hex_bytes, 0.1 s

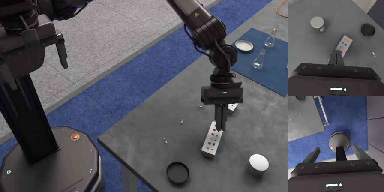R -238 421 474, 0 100 0, -81 0 -58, 110. L 228 668 509, 2 82 -57, -100 0 -5, 3. Camera 715, 0 72 69, 100 0 0

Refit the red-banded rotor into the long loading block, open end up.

8008008008008008000007EA7F9816800800800FFF
